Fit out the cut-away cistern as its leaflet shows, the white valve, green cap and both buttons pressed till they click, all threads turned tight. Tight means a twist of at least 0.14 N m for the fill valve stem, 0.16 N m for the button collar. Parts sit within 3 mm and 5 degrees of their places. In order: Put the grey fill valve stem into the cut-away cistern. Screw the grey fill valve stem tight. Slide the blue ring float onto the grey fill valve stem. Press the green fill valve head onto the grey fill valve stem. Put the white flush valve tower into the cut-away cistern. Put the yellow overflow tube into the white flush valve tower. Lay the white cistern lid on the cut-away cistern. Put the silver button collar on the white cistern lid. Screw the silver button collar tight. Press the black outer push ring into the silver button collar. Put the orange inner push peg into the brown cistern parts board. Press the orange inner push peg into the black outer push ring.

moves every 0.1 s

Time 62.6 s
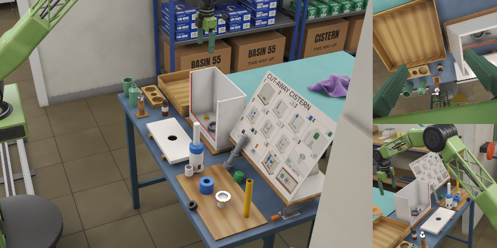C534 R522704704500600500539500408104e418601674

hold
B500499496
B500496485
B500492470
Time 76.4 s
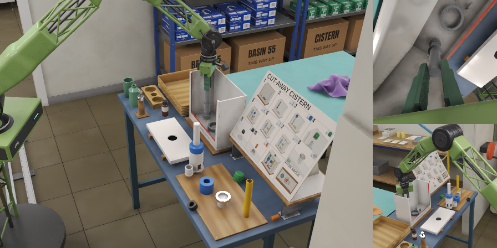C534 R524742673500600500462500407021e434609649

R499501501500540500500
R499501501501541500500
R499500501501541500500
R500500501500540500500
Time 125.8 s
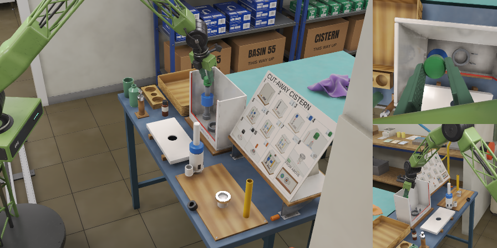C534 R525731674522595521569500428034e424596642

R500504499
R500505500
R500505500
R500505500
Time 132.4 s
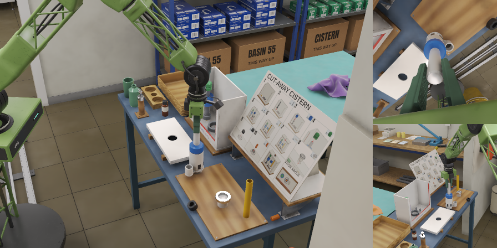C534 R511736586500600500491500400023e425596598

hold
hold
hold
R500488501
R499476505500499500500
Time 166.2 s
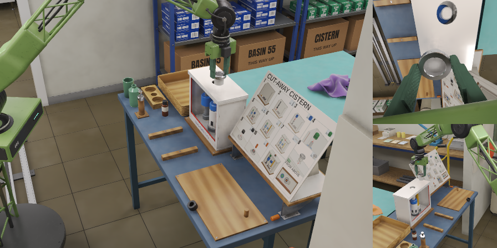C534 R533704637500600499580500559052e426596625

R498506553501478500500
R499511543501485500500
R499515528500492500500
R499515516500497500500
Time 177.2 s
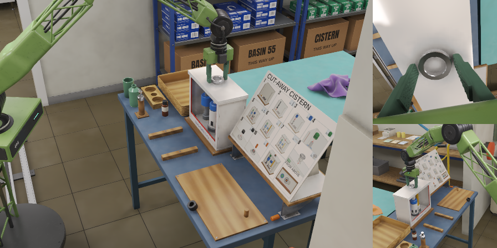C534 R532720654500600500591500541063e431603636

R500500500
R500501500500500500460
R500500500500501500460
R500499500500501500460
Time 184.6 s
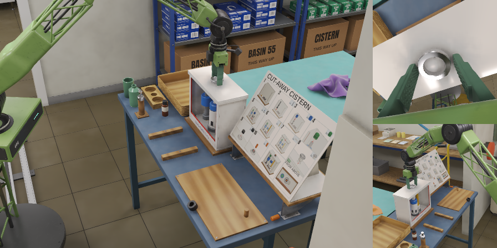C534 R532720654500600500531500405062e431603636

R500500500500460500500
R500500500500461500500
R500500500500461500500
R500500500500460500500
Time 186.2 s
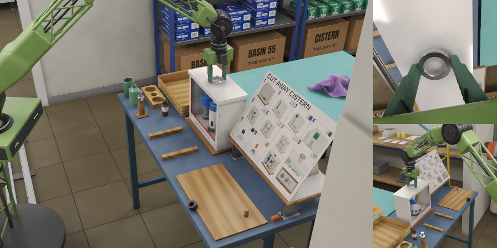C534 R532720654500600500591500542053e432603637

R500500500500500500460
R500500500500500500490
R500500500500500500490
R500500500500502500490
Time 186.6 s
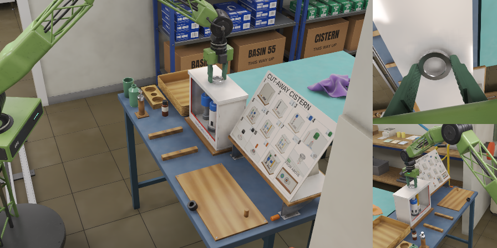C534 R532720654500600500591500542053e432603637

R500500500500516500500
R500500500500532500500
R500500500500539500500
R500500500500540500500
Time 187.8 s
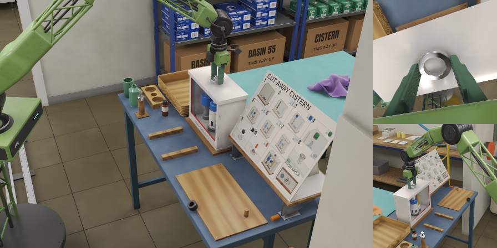C534 R532720654500600500529500404053e432603637

R500500500500540500500
R500500500500540500500
R500500499500540500500
R500500499500540500500
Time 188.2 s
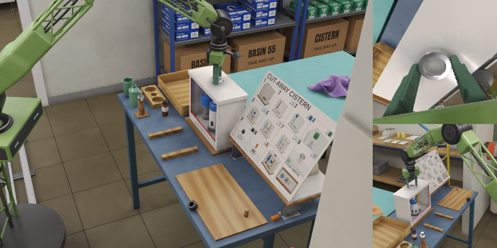C534 R532720654500600500476500403053e432603636

R500500500500540500500
R500500500500540500500
R500500500500540500500
R500500499500540500500
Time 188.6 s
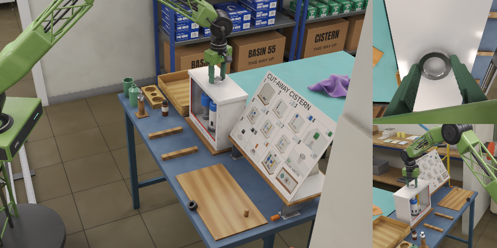C534 R532720654500600500419500441053e432603637

R500500499500540500500
R500500499500541500500
R500500500500541500500
R500500500500540500500
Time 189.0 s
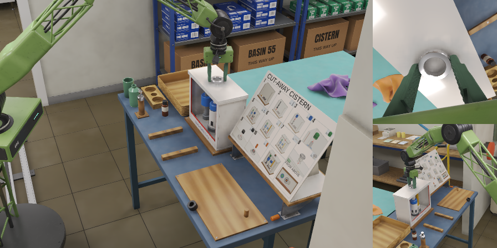C534 R532720654500600500400500500053e432603637

R500500499500540500500
R500500499500540500500
R500500499500540500500
R500500500500540500500
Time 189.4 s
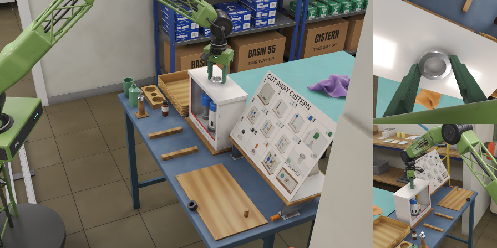C534 R532720654500600500418500558053e432603637

R500500500500540500500
R500500499500540500500
R500500499500536500500
R500500499500521500500
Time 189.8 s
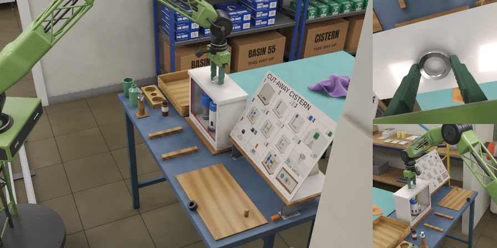C534 R532720654500600500461500592053e432603637

R500500500500507500500
hold
hold
R500500499500500500510
hold
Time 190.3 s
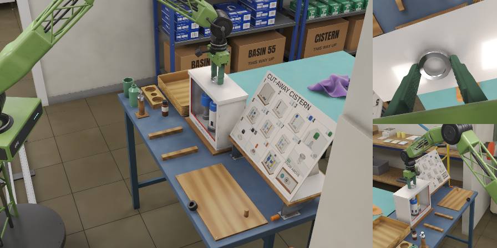C534 R532720654500600500463500593053e432603637

hold
hold
R499500501500495500500
R499500501500481500500
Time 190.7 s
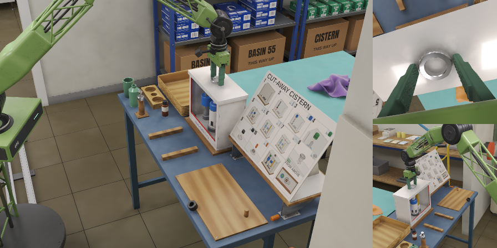C534 R532720654500600500460500592063e432603637

R500500500500467500500
R501500500500461500500
R500500500500460500500
R500500500500460500500
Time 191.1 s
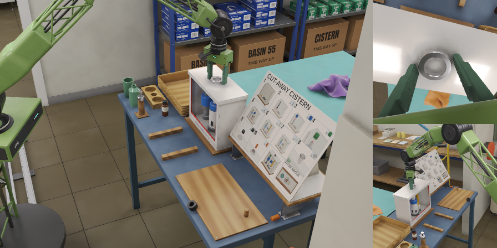C534 R532720654500600500418500557063e432603637

R500500500500460500500
R500500500500460500500
R500500500500460500500
R500500500500460500500
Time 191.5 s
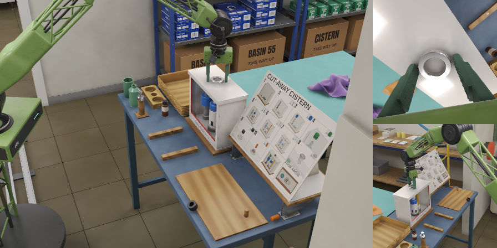C534 R532720654500600500400500499063e432603637

R500500500500460500500
R500500500500460500500
R500500500500460500500
R500500500500460500500
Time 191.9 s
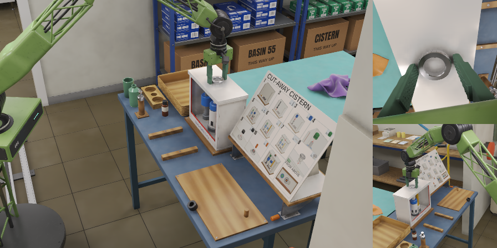C534 R532720654500600500419500441063e432603637

R500500500500460500500
R500500500500460500500
R500500500500460500500
R500500500500460500500
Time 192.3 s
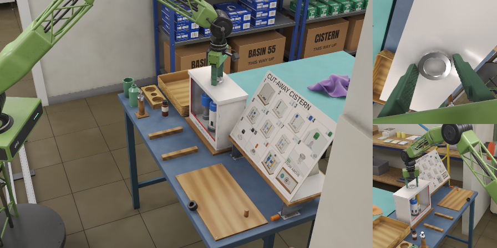C534 R532720654500600500468500405063e432603636

R500500500500460500500
R500500500500460500500
R500500500500460500500
R500500500500460500500
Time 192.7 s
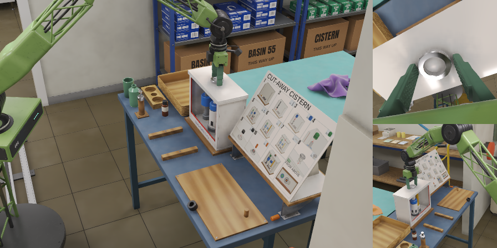C534 R532720654500600500529500404063e432603636

R500500500500460500500
R500500500500460500500
R500500500500460500500
R500500500500460500500
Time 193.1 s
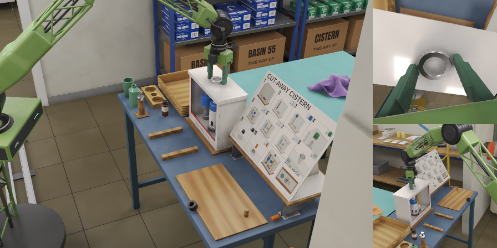C534 R532720654500600500574500433063e432603636

R500499500500460500500
R500500500500460499500
R500500500500460499500
R500500500500460500500
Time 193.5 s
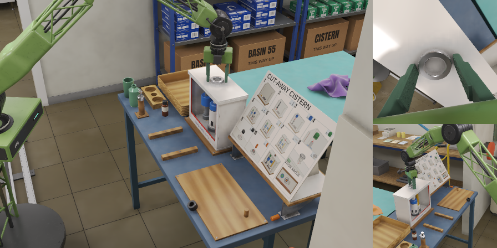C534 R532720654500600500600500497063e431603636

R500500500500460500500
R500500500500466500500
R500499500500482500500
R500501500
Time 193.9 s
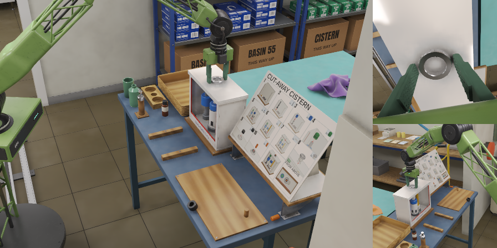C534 R532720654500600500591500542063e432603636

hold
R500500500500500500485
hold
R500500500
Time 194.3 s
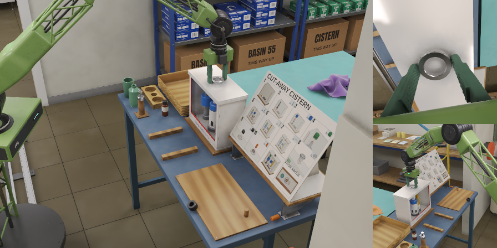C534 R532721654500600500591500543054e432603636

hold
hold
hold
R500499500500507500500
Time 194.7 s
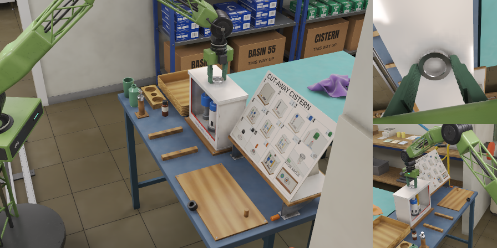C534 R532721654500600500591500541053e432603636

R500499500500523500500
R500499500500535500500
R500499500500539500500
R500499500500540500500
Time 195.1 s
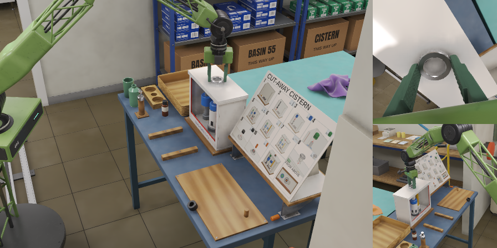C534 R532721654500600500600500490053e432603636

R500499500500541500500
R500499500500541500500
R500499500500540500500
R500499500500540500500
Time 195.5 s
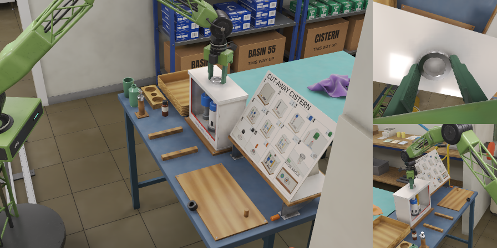C534 R532721654500600500575500434053e432603637

R500499500500540500500
R500499500500540500500
R500499500500540500500
R500499500500540500500
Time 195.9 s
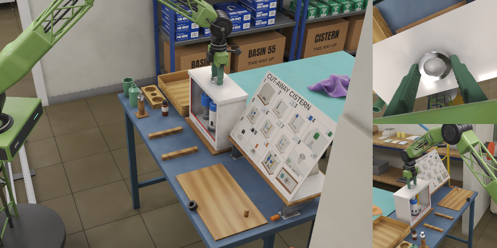C534 R532721654500600500523500403053e432603637

R500499500500540500500
R500499499500540500500
R500499499500541500500
R500499500500541500500
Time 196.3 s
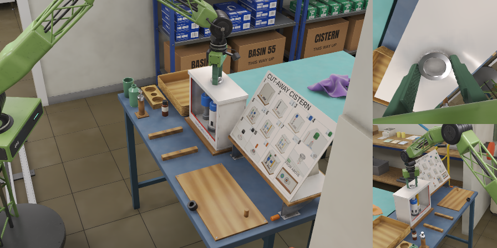C534 R532721654500600500461500408053e432603637

R500499500500540500500
R500499500500540500500
R500499499500540500500
R500499499500540500500
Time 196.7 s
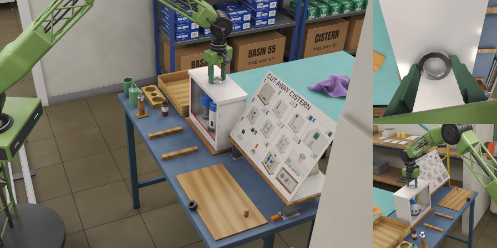C534 R532721654500600500415500447053e432603637

R500499500500540500500
R500499500500540500500
R500499499500540500500
R500499499500539500500
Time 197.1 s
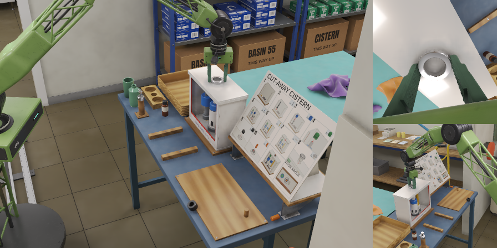C534 R532721654500600500400500506053e432603637

R500499499500533500500
R500499500500528500500
R500499500500526500500
R500499499500525500500
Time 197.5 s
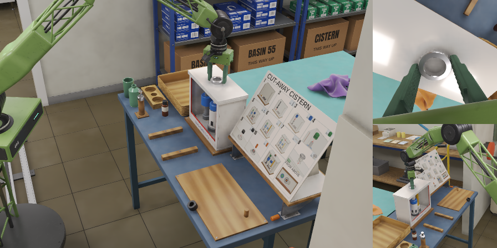C534 R532721654500600500412500547053e432603637

R500499499500525500500
R500499499500523500500
R500499500500514500500
R500500500500505500500
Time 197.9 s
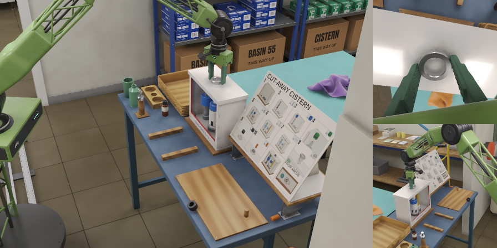C534 R532721654500600500427500568052e432603637

hold
hold
R500500500500510500492
R500500500500520500500
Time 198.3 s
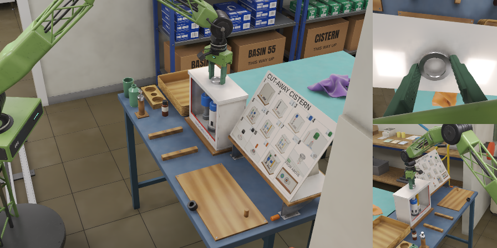C534 R532721654500600500431500572052e432603637

R500500500500523500500
R500500500500523500500
R500500500500517500500
hold
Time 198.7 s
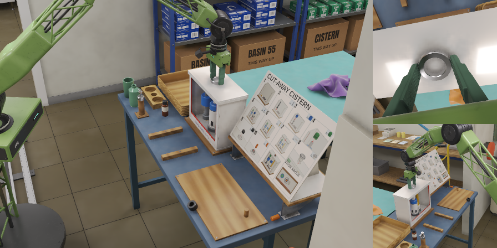C534 R532721654500600500452500588053e432603637

hold
R500500500500502500510
hold
hold
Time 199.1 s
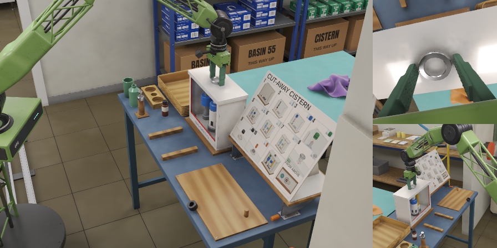C534 R532721654500600500454500589063e432603637

hold
hold
hold
R500487499
R498476497
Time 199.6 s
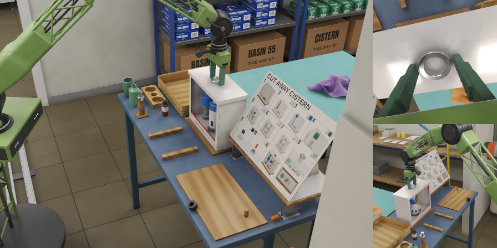C534 R532719654500600500455500589063e431602636

R492474489
R487482478500501499495
R481493465500502498500
R477505455501502498500
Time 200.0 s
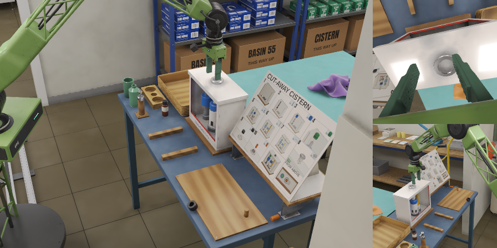C534 R526711645502600500456501590058e424594631

R479515450501503498500
R480520448500503498500
R482521448500503498500
R484523448501503498500
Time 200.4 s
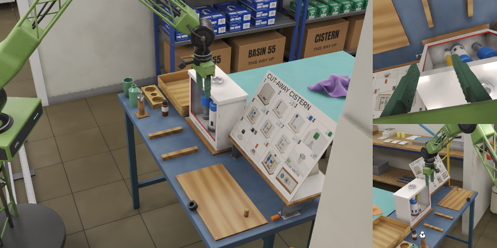C534 R517719622505600501460501592058e419589619

R486525448501503498500
R487525448501503498500
R489526448500503498500
R491527447500503498500
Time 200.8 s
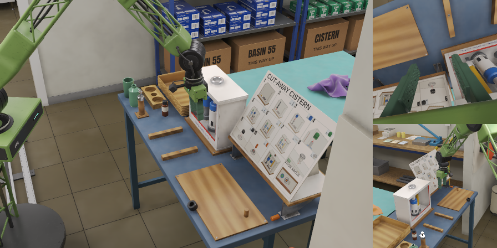C534 R511730599509600502465501594058e420590605

R492527448501503498500
R492527448501503498500
R494527448500503498500
R495528448500503498500
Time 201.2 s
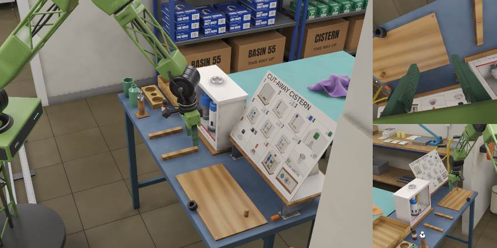C534 R507742576512599503469501595058e423595590

R496529447501503498500
R497528448501503497500
R498530449501503497500
R499531451
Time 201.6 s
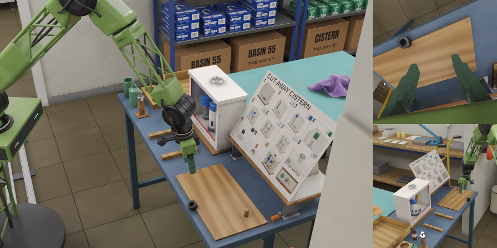C534 R505755553516599504473500596058e427603574

R500530456500502498500
R501527464500502498500
R501523476
R501519486
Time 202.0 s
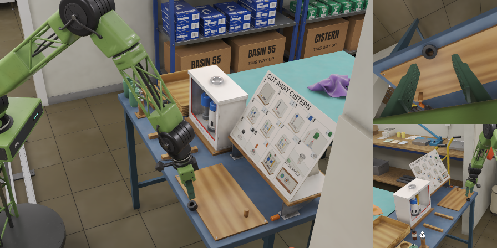C534 R505768537517598505475500597058e431612562

R501510495
hold
hold
R501506500500494499500
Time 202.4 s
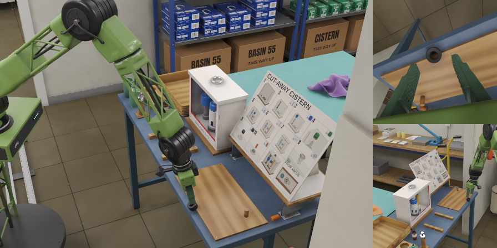C534 R505770536518598504475500597058e432614560

R502514499501488498500
R503519499501489498500
R504518500501492498500
R504517501501495499500
